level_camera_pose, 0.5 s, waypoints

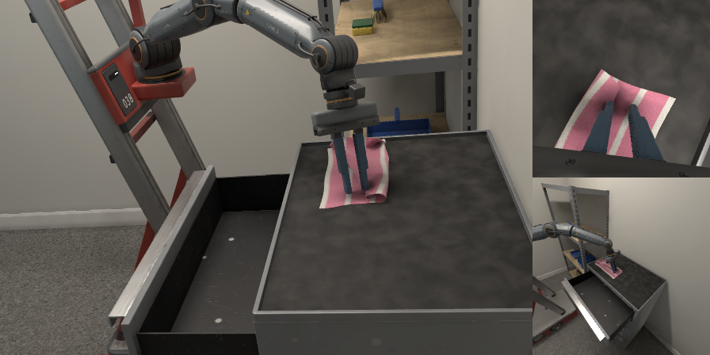R 108 592 1152, 6 95 -30, -98 0 -17, 25. Camera 1570, -6 43 90, 99 14 0
R527648538506595470402500483025

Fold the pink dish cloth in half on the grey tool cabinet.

R529648538505595470402500483001
